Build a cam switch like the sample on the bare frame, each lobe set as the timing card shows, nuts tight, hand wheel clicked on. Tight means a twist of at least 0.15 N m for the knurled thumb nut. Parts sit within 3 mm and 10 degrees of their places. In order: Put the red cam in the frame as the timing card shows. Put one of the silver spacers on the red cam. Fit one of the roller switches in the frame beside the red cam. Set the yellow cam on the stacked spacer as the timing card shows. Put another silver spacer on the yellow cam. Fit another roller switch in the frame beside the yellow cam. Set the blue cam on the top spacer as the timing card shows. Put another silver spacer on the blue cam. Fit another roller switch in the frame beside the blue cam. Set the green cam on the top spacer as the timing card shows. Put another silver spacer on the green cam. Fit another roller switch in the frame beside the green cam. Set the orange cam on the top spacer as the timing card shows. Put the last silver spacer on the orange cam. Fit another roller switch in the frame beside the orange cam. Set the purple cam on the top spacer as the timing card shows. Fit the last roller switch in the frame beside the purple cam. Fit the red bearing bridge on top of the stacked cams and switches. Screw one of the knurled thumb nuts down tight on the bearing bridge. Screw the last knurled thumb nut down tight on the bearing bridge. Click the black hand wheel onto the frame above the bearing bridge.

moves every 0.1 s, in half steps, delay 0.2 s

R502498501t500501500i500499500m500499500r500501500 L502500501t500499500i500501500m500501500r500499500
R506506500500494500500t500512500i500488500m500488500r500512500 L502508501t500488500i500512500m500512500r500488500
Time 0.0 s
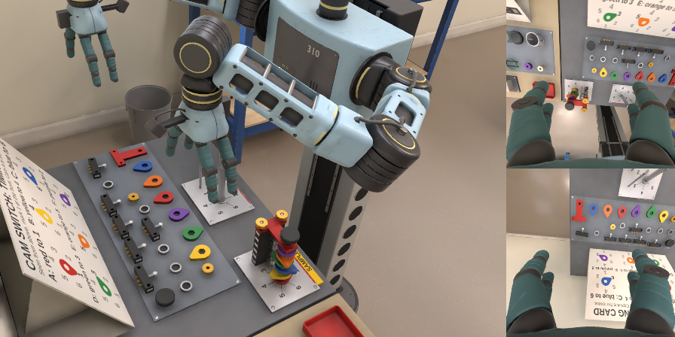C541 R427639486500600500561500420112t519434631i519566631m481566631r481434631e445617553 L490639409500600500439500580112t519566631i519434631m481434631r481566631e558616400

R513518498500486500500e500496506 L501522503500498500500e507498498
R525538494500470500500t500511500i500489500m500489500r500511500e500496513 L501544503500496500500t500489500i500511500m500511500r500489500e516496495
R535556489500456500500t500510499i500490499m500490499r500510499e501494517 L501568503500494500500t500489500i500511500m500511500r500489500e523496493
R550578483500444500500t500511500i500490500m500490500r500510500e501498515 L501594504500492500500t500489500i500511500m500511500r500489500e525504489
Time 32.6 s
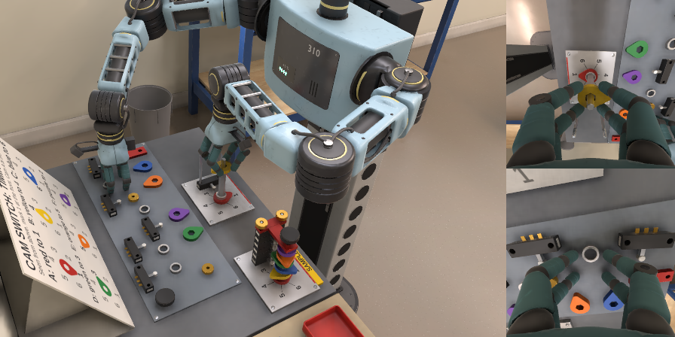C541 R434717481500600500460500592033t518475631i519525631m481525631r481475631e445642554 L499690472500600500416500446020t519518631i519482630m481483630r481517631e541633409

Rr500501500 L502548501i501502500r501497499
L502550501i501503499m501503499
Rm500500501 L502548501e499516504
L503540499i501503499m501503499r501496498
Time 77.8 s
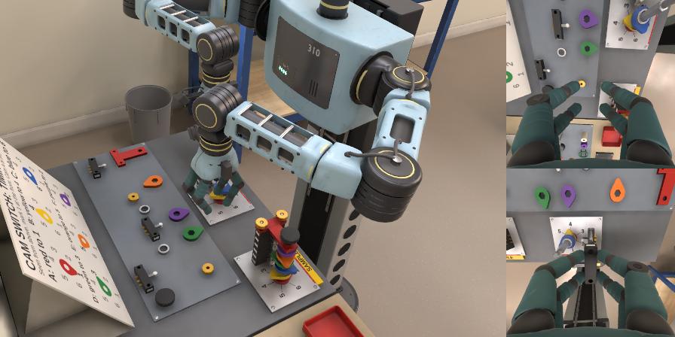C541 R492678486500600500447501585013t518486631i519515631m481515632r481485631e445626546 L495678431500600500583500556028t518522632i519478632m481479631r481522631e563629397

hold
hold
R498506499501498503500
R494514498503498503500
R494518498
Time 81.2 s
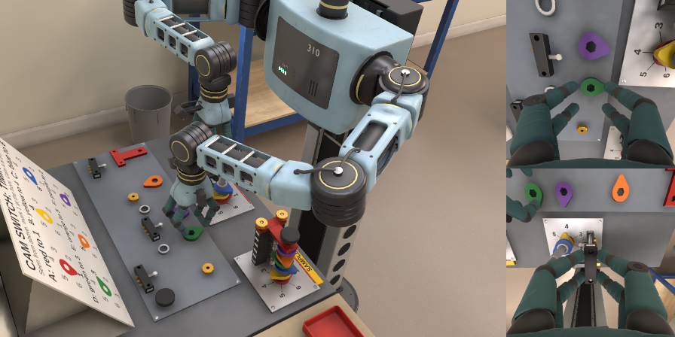C541 R491686486499600501447499585013t519486631i519515631m481515631r481485631e445629545 L484709443500600500583500556035t518526631i519474631m481475631r481525631e549643405

hold
hold
R502514501 L502506501
R502528501 L502514501
R502542501 L502522501500498500500
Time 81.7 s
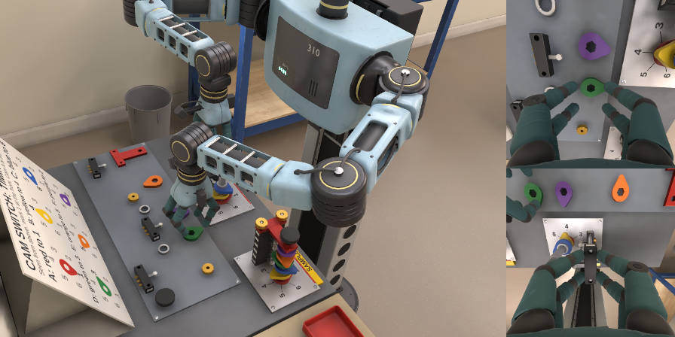C541 R491686486499600501447499585013t519485631i519515631m481514631r481485631e445629545 L484709443500600500583500556035t518526631i519474631m481475631r481525631e549643405

R501550503 L502526501
R501554503 L502528501500498500500
R501556503 L502528501
R502552501 L502526501
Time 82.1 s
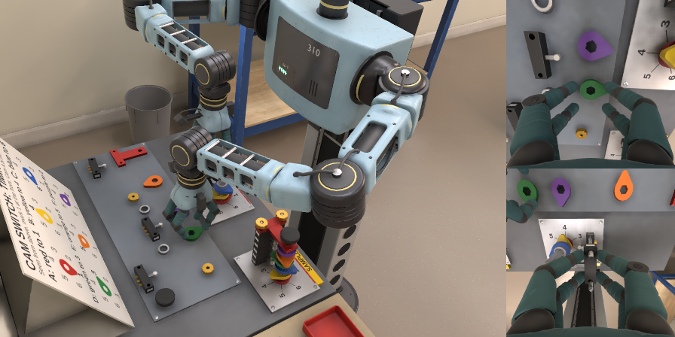C541 R491693486500600502447498585013t519485631i519515631m481514631r481485631e445633545 L484712443500600500582500557035t518526631i519474631m481475631r481525631e549645405

R502548501 L503524503
R502538501 L503516503
R502528501
L502504501
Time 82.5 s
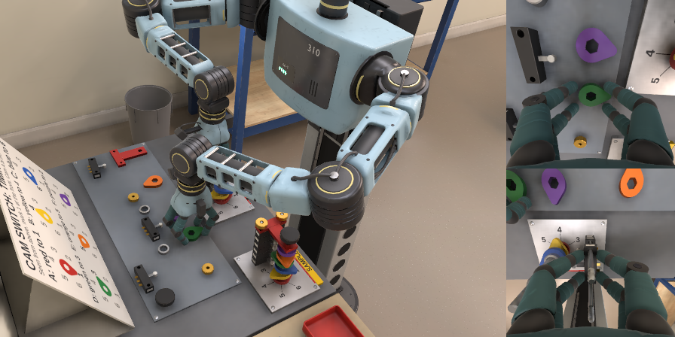C541 R491702486500600502447498585013t519485631i519515631m481514631r481485631e446637545 L484717443500600500582500557035t518526631i519474631m481475631r481526631e548646406

hold
R502502501
hold
hold
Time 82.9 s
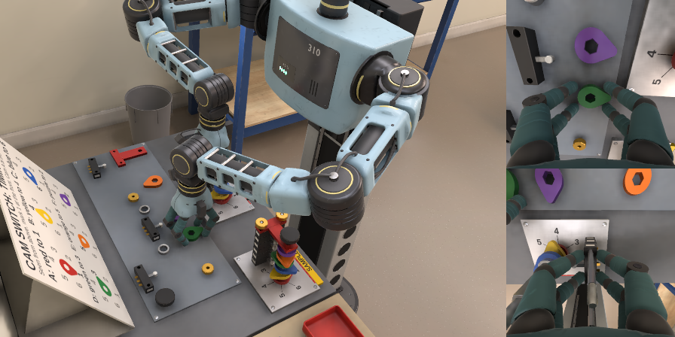C541 R491705486499600501447498585013t519485631i519515631m481514631r481485631e446638545 L484717443500600500582500557035t518525631i519474631m481474631r481525631e548646406

hold
R502496501t500503499i500495498m500494498r500505498 L502502501t500489500i500511500m500511500r500489500
R502492501t500499500i500499500m500499500r500499500 L502500501
R502480501t500498500i500502500m500502500r500498500 Lt500489500i500511500m500512500r500489500
R500466500t500496500i500504500m500504500r500496500 Lt500499499i500503499m500504499r500496499
R497442501t500494500i500507500m500508500r500494500 Lt500499499i500505498m500505498r500495498
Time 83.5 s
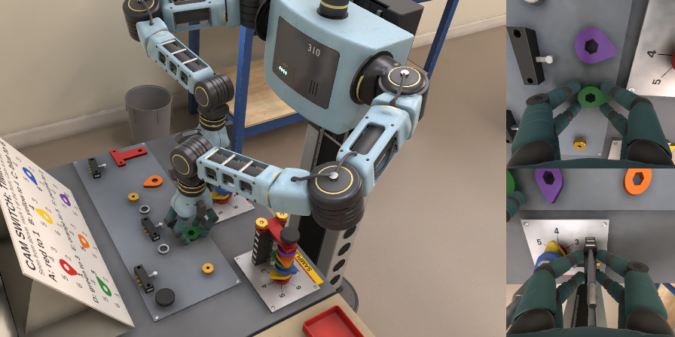C541 R491704486499600501447499585015t519484631i519515631m481515631r481483631e446638545 L484717443500600500582500557020t518517631i519482631m481481631r481519631e548646406

R492420499t500495500r500495500 Lt500499498
R480400498i500504500m500504500r500497500 Li500504498
R461390496502498501500 L502500501
R435400493502488501500 L502492501
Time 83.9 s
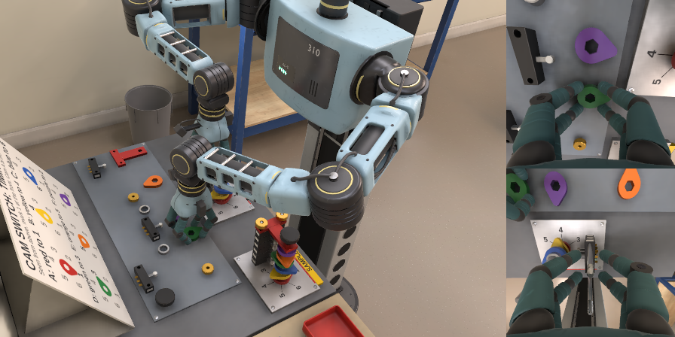C541 R489692485499600501447499585028t519478631i519522631m481522632r481478631e445633546 L484717443500600500582500557019t519517630i519483631m481482631r481518631e548646406

R411418489500474500500 L503482503
R391440487501454498500 L504464508t500498500
R379458485500434500500 L508450513500496500500
R384478489500422500500 L514436521500480500500
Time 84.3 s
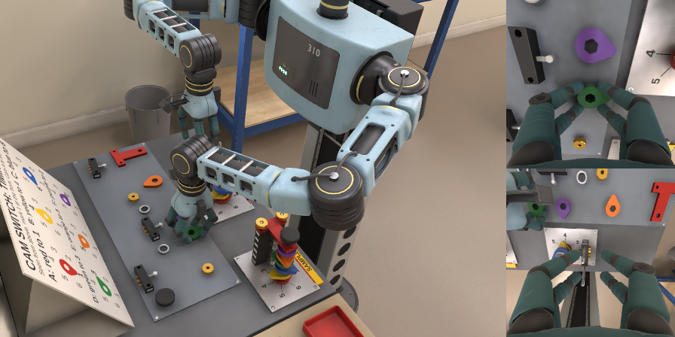C541 R476678483500600501436499577028t519478631i519522631m481522631r481478631e444627552 L484714444500600500582500557019t519517630i519483630m481482631r481518631e549645406

R398494490497420501500 L516426528500460500500
R427510493497432501500 L520422534501430498500
R455520496499448502500 L523418539501406498500
R477518499499468502500 L524420542501390498500
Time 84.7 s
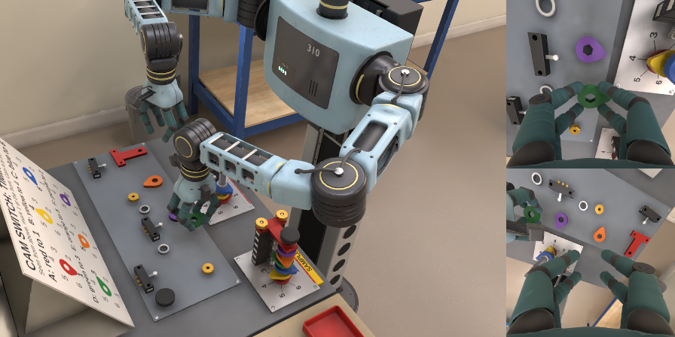C541 R460675481500600500412500547028t519478631i519522631m481522631r481478631e444627556 L485705447500600500574500568019t519517630i519483630m481482631r481518631e549641404

R492510499 L525420544500382500500
L527422547500380500500e483472507
Re501494498 L528424549500380500500
L531432554501380498500
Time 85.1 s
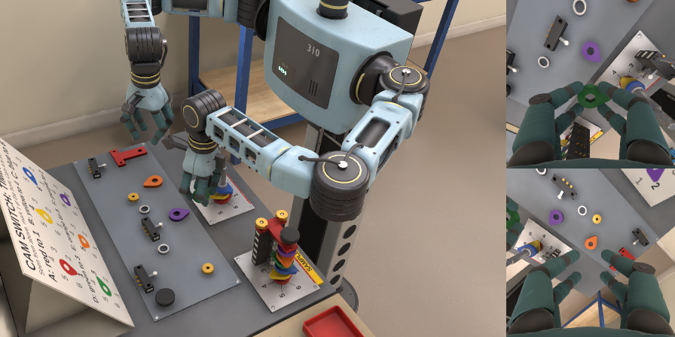C541 R456678481500600500405500530028t519478631i519522631m481522631r481478631e444628556 L490690455499600500512500599019t519517630i519483630m481482631r481518631e547637405

L533440559501380498500
L537462565501380498500
L539480568501384498500
L532498555501404498500
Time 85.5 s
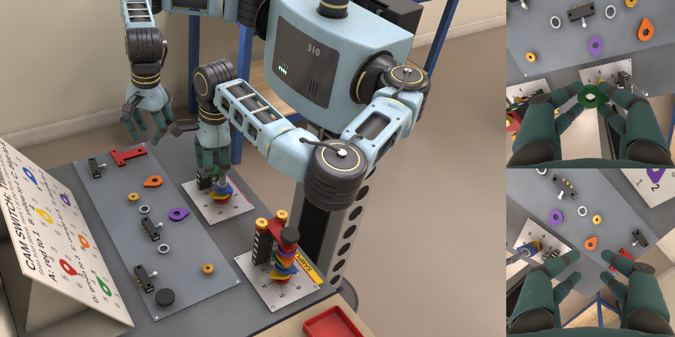C541 R456678481500600500405500530028t519478631i519522631m481522631r481478631e444627556 L494680463499600500453500588019t519517630i519483630m481482631r481518631e544633407

L523508539501428498500
L514510521500456500500
hold
L505502504
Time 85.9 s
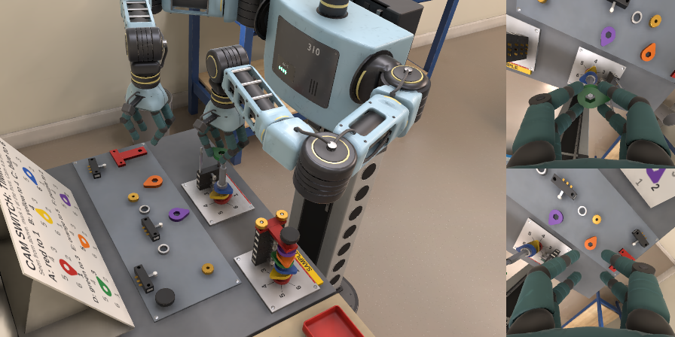C541 R456678481500600500405500530028t519478631i519522631m481522631r481478631e444627556 L498680472500600500415500553019t519517630i519483630m481482631r481518631e541634409

hold
hold
hold
hold
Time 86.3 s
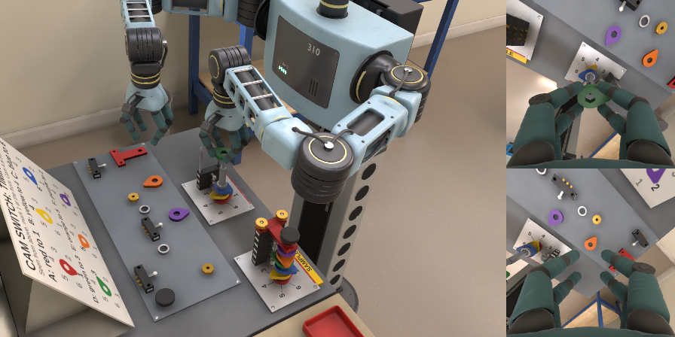C541 R456678481500600500405500530028t519478631i519522631m481522631r481478631e444627556 L499680472500600500412500548019t519517630i519483630m481482631r481518631e541634409

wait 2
R502508494500506500500t500498500i500502500m500502500r500498500 L503504499
R501520485500516500500 L503510499500502500500
R497536470500528500500 L503518499
R495548456500538500500 L503524499
R492566442499546502500 L503530499
R490578434499550502500 L503530499
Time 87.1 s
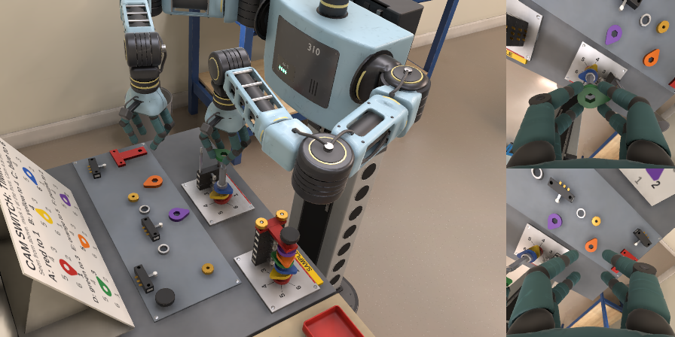C541 R455682478500600500408500540032t519476631i519524631m481524632r481476631e444629552 L499682472500600499413500549019t519517630i519483630m481482631r481518631e541635409

R490588429499550502500 L503526499i501503499
R490588429497550501500 L502520501
R493582439497550501500 L502514501r501495498
R494572449497548501500 L502510501i501503499r501495498
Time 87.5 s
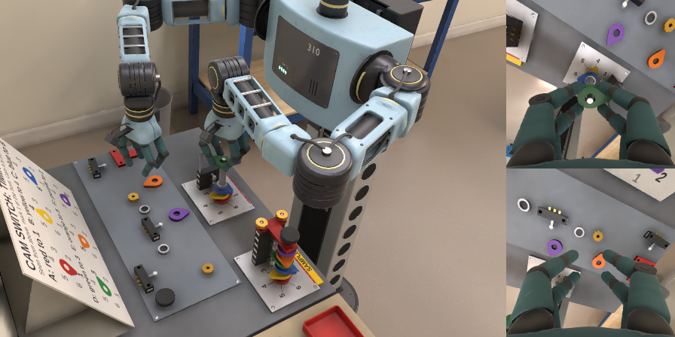C541 R453697466500600501425499566032t519476631i519524631m481524632r481476631e446635541 L499688472500600500413500549019t519517630i519482630m481482631r481518631e541637409

R497556465497540503500 L502508501i501503499r501495498
R499540479497530503500 L504508501i501503499r501495498
R502522488497518501500 Li501503499m501505498r501495498
Li501503499m501505498
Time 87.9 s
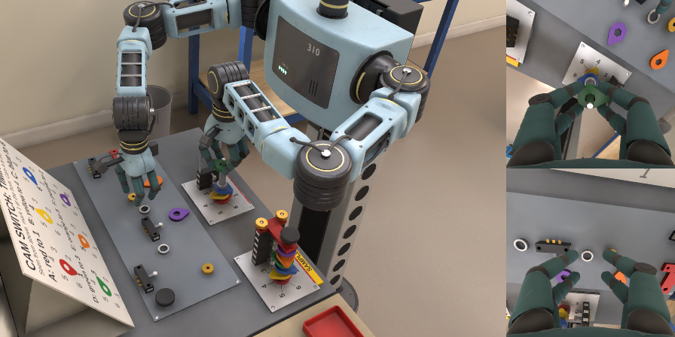C541 R452706459500600501442499581032t519476631i519524631m481524632r481476631e449640534 L499689472500600500413500549019t519517630i519482630m481482631r481518630e541638409

Lt499500500i501502500m501503499r501497499
R502500501 L502500501i501502500m501502499r501497499
Li501502500m501502499r501497499
Li501502499m501503499r501497499
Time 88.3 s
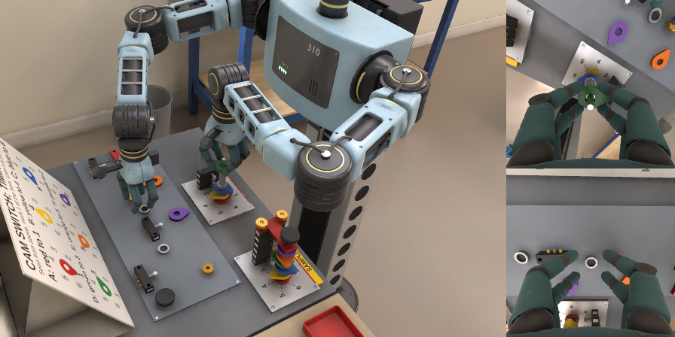C541 R452708458500600500446500584032t519476631i519524631m481524632r481476631e449641533 L499690472500600500413500549020t518518631i519482631m481482630r481518630e542638409

hold
hold
hold
hold
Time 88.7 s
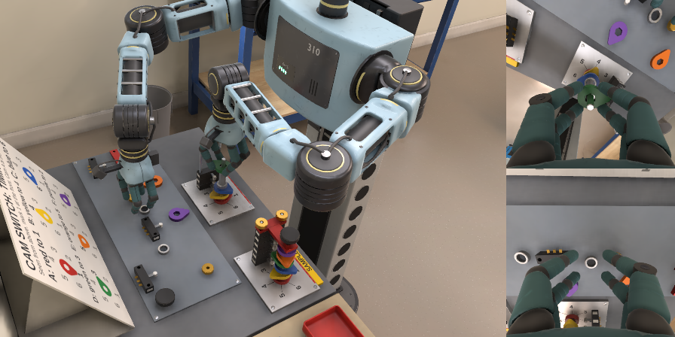C541 R452708458500600500446500584032t519476631i519524631m481524632r481476631e449641533 L499690472500600500413500549020t518518631i519482630m481482630r481518630e542638409

R510496501500512500500 L502510501
R518492504500526500500 L502522501
R524490504500548500500 L502534501
R528490505500566500500 L502540501
R530494506500578500500 L502540501
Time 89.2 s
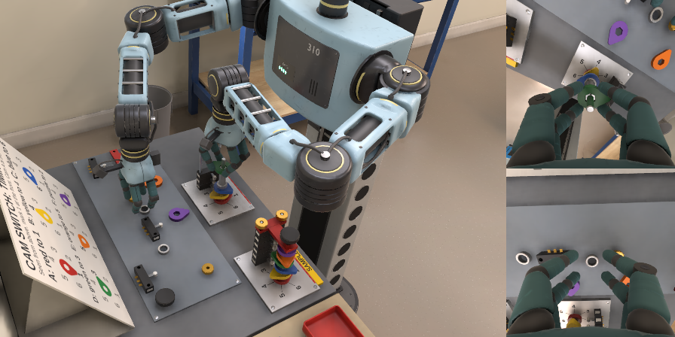C541 R453708458500600500454500589032t519476631i519524631m481524632r481476631e449641534 L499692472500600500413500549020t518518631i519482630m481482630r481518630e542639409

R529498508500580500500 L502540501
R523504506500568500500 L502532501
R518510504500552500500e501504498 L502524501
R512508502500532500500e500498494 L502514501
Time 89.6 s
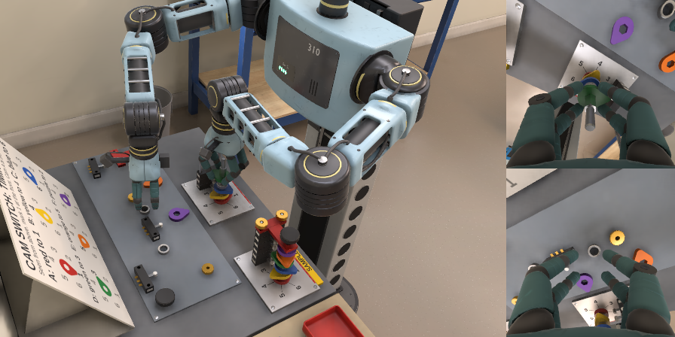C541 R458707459500600500495500600032t519476631i519524631m481524632r481476631e449642534 L499699472500600500413500549020t518518631i519482630m481482630r481518630e542642410

Re499496496
R504500501
hold
hold
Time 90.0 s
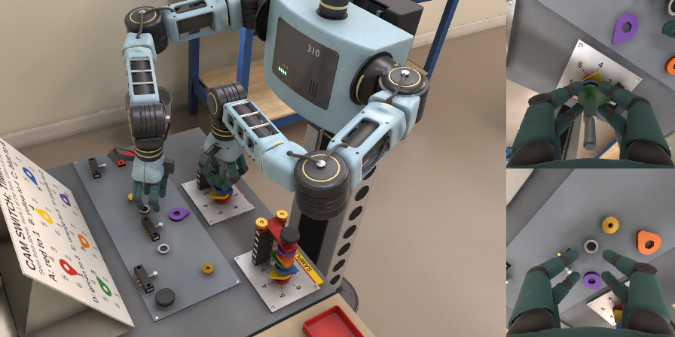C541 R459708459500600500514500599032t519476631i519524631m481524632r481476631e449642534 L499701472500600500413500549020t518518631i519482630m481482630r481518630e542644410

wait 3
R501506503 L502498501t500499500i500501500m500501500r500498500
R501514503 L502492501t500499500i500499500m500499500r500499500
R501522503 L502482501t500502500i500498500m500498500r500502500
R501528503 L503466499t500504500i500496500m500496500r500504500
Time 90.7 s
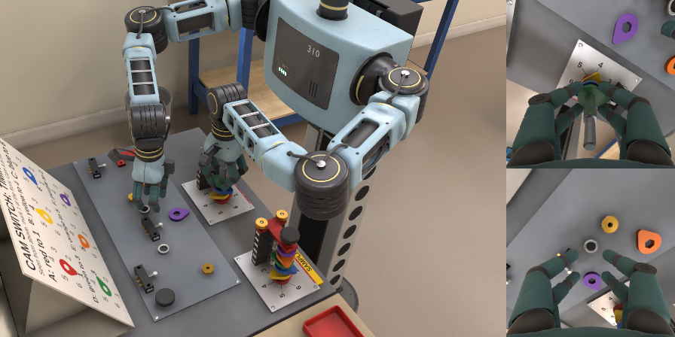C541 R459709459500600500513500599032t519476631i519524631m481524632r481476631e449642534 L499701472500600500413500549020t518518631i519482630m481481631r481519631e542644410

R502530501 L506444496
R502530501 L507422492t500503500m500498500
R502528501 L514400482t500502500i500498500m500499500
R502524501 L521386469500496500500t500502500m500499500r500501500
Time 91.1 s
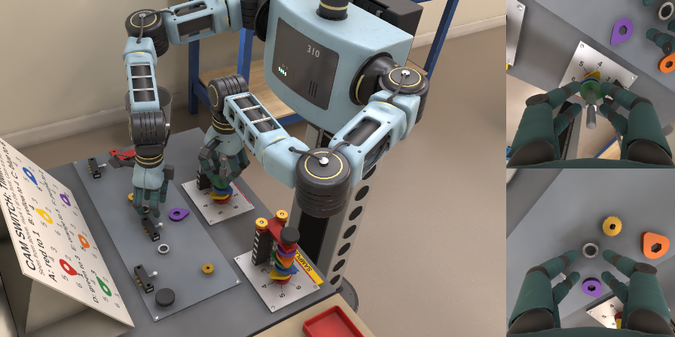C541 R459714459500600500513500599032t519476631i519524631m481524632r481476631e449644534 L499693471500600500413500548027t518522631i519478630m481478631r481522631e542640409

R502516501 L530384449501488498500i500498500r500501500
L533390431501480498500m500499500
L519408411501472498500e568442459
Rm500501500 L494426397501466498500r500501500e563440468
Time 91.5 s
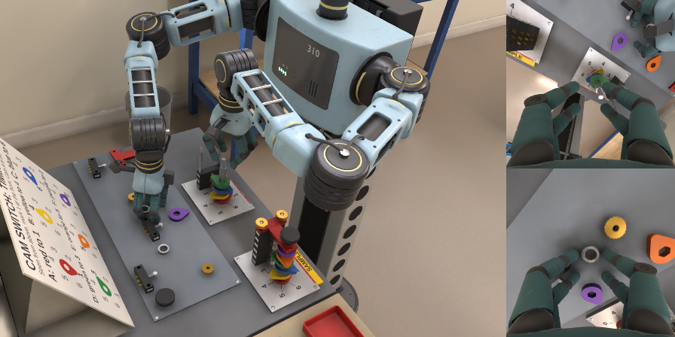C541 R459717459500600500513500599032t519476631i519524631m481524631r481476631e450645533 L504672462499600500409499542031t518524631i519476631m481477631r481523631e548632404

L460448390499462497500
Rr500499500 L435466390499460497500
L417482393498458499500
L407496398500458500500
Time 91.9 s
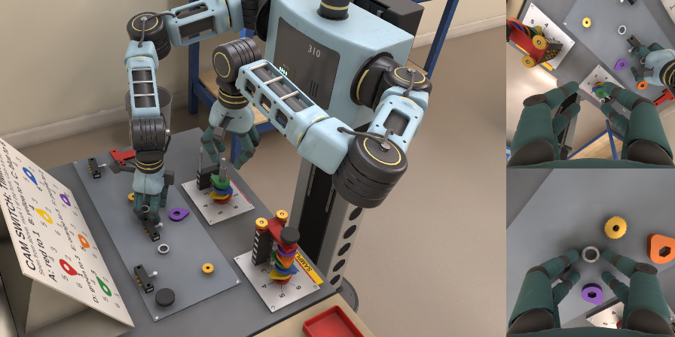C541 R459717459500600500513500599032t519476631i519525631m481524631r481476631e450645533 L499664447500600501403500524032t518524631i519476631m481477631r481524631e557624399

Rt500499500 L404514401497458501500
L405532405497460501500
Rr500498500 L409556411497460501500
L419578421497460501500
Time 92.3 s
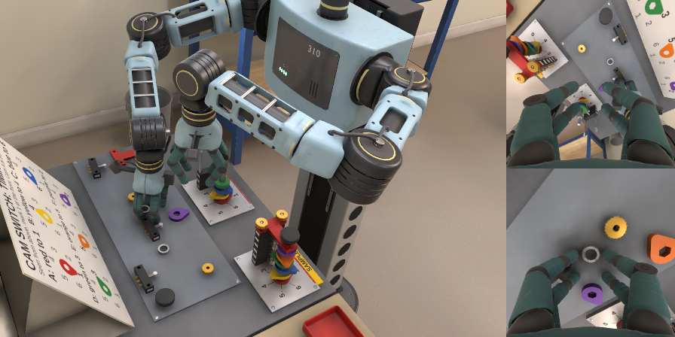C541 R459717459500600500513500599033t519476631i519525631m481524631r481476631e450645533 L483665430501600501400501501032t518524631i519476631m481477631r481524631e553625401

L432598433497458503500
L443614443497458503500
L454624455497458503500
L462628462497460503500
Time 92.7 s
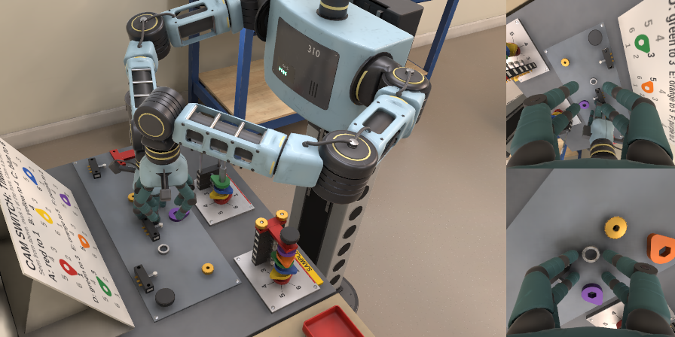C541 R459717459500600500513500599033t519475631i519525631m481524631r481475631e450645533 L470682417501600501403502475032t518524631i519476631m481477631r481524631e546630405

L470618471497460503500
L476604477497460501500
L484580484497466501500
Rr500500501 L490558491497476501500
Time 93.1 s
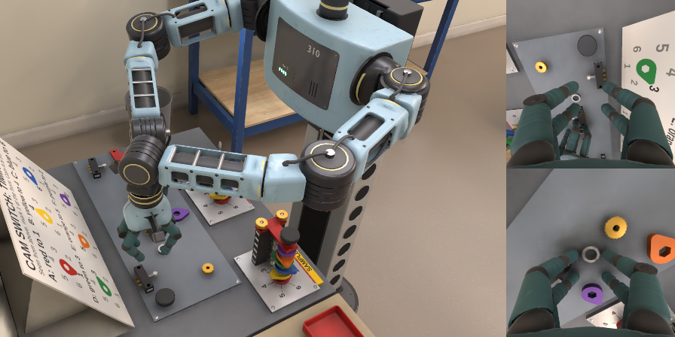C541 R459717459500600500513500599033t519475631i519525631m481524631r481475631e450645533 L465699412501600501410501456032t518524631i519476631m481477631r481524631e541638409

L497534497497486501500
hold
L502506501499498502500
hold
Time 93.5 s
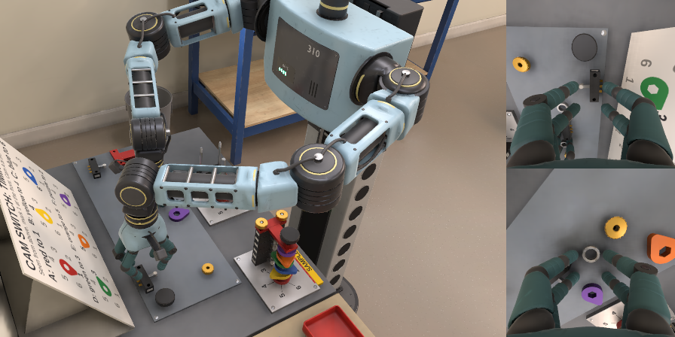C541 R459717459500600500513500599033t519475631i519525631m481525631r481475631e450645533 L464707411501600500416501446032t518524631i519476631m481477631r481524631e540641411

L502500501
hold
hold
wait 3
R501504503t500512500i500488500m500489500r500512500 L500504500t500498500i500502500m500502500r500498500
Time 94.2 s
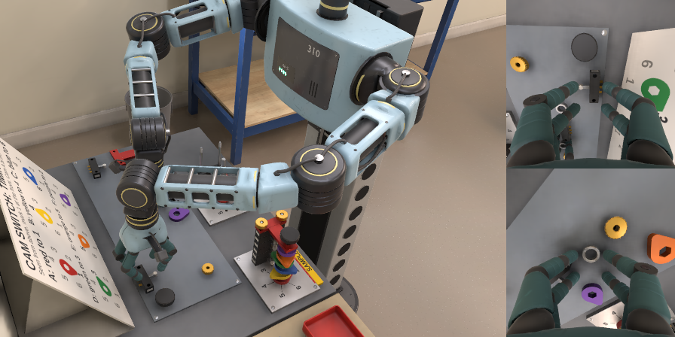C541 R459717459500600500513500599033t519475631i519525631m481525631r481475631e450645533 L464707411500600500416500446032t518524631i519476631m481477631r481524631e540642411

R501502503t500502499i500496499m500497499r500504499 L498508499m500503500r500497500
R501502503t500502499i500496499m500496499r500505499 L496514499t500499500m500502500r500498500
Rt500502499i500496499m500496499r500505499 L494516498t500498500i500502500m500503500r500497500
Rr500505499 L494518500m500502500
L496520501t501500500i500500501m500499500r500500501
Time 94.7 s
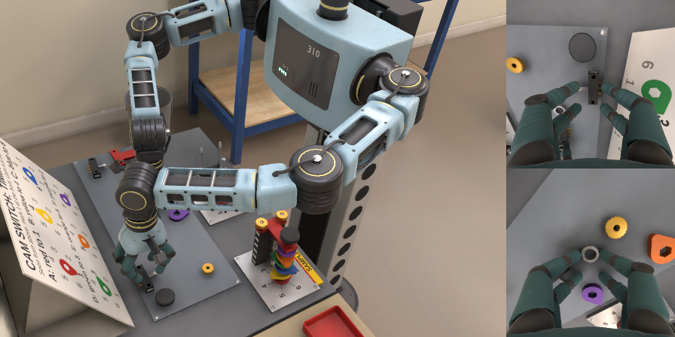C541 R459717459500600500513500599022t519481630i519519630m481518630r481481631e450645534 L463709410500600501416501446027t518522631i519478630m481479631r481521631e539643412

L498520499499502502500t500501500
R501498503 L500520500
R504490501 L500518500r500501500
R506480502 L502516501
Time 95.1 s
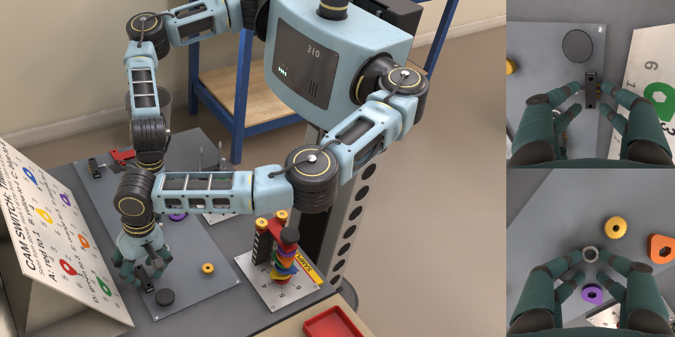C541 R459717459500600500513500599021t519481631i519518631m481516630r481484630e450645534 L462712410500600500415500447028t518522631i519478631m481478631r481522631e538644413

R513462504
R525446508
R540428513
R554414516
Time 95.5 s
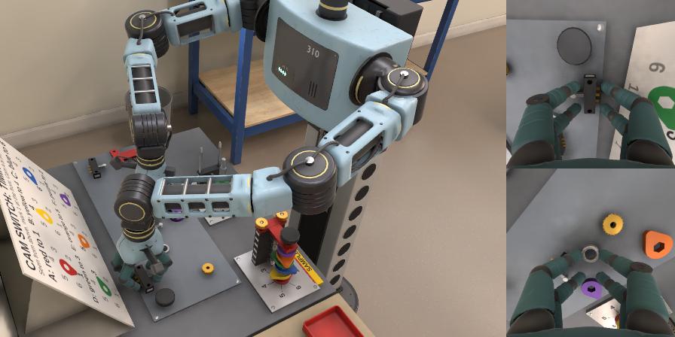C541 R462710460500600500513500599021t519481631i519519631m481516630r481485630e449643534 L462715410500600500415500447028t518522631i519478631m481478631r481522631e538645414

R570402519
R583394523
R594394527503500499500
R600396529
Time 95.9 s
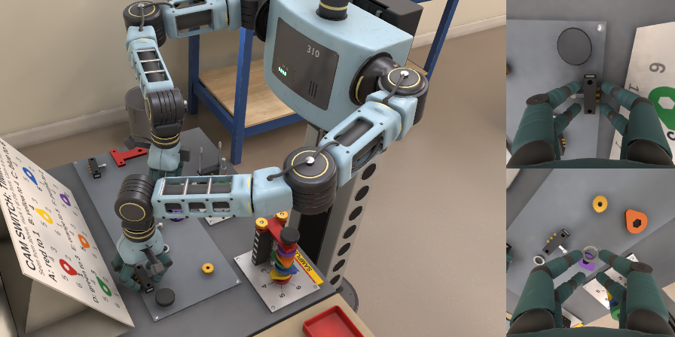C541 R471697462499600499513501599021t519481631i519519631m481516630r481485630e448637535 L462715410500600500415500447028t518522631i519478631m481478631r481522631e538645414

R606412531
R610430532
R610458532
R602480529
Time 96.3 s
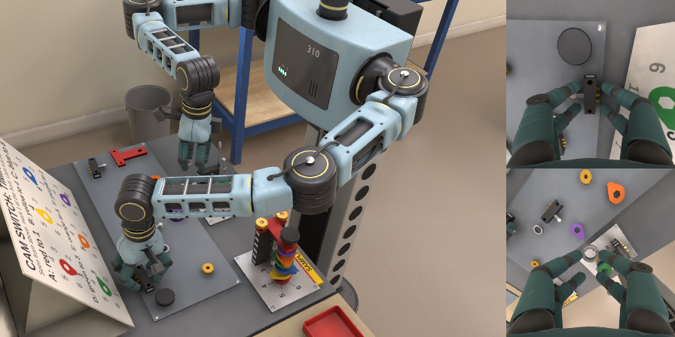C541 R488681467499600499514501599021t519481631i519519631m481516630r481485630e448631532 L462715410500600500415500447028t518522631i519478631m481478631r481522631e538645414

R581500523503502499500 L501500503
R556508516
R532510511
hold
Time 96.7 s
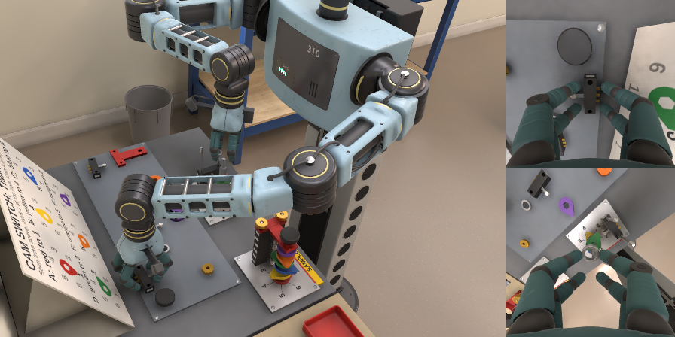C541 R502680471499600500514500599021t519481631i519519631m481516630r481485630e451630527 L462715410500600500415500447028t518522631i519478631m481478631r481522631e538645414

hold
hold
hold
hold
hold
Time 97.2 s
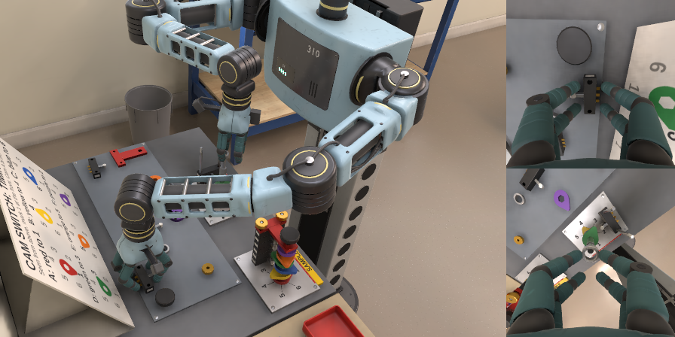C541 R504681472500600501515499599021t519481631i519519631m481516630r481485630e451631526 L462715410500600500415500447028t518522631i519478631m481478631r481522631e538645414

hold
R502502501
R504508501
R504518501
R503524503
R501530503
R501530503
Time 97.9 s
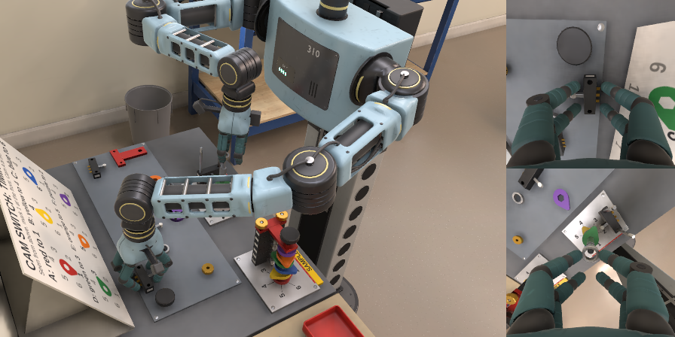C541 R504683472500600501515499599021t519481631i519519631m481516630r481485630e451632526 L462715410500600500415500447028t518522631i519478631m481478631r481522631e538645414

R501526503
R501520503
R502514501
R502510501
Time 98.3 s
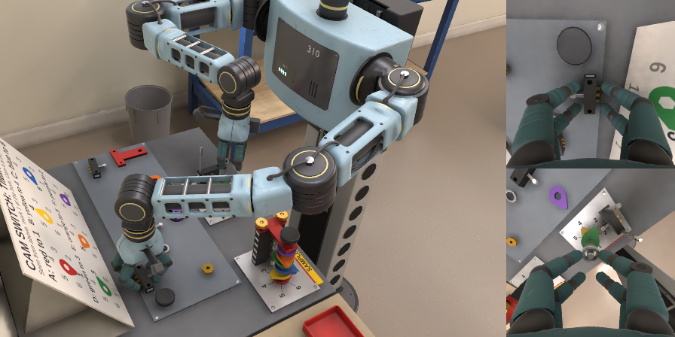C541 R504688472500600501515499599021t519481631i519519631m481516630r481485630e451634526 L462715410500600500415500447028t518522631i519478631m481478631r481522631e538645414

R502508501
R501508503
hold
hold
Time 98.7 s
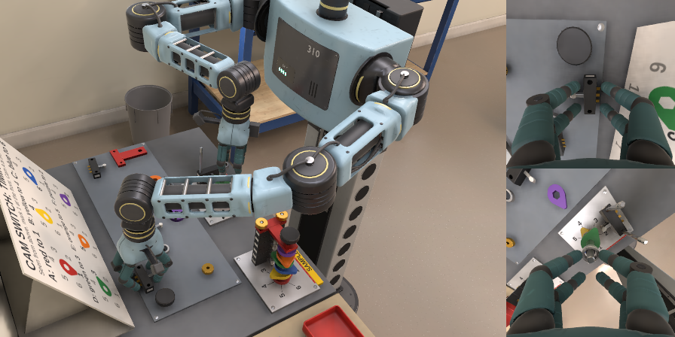C541 R504689472500600501515499599021t519481631i519519631m481516630r481485630e451635526 L462715410500600500415500447028t518522631i519478631m481478631r481522631e538645414

hold
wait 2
R502512501
R502526501
R501538503
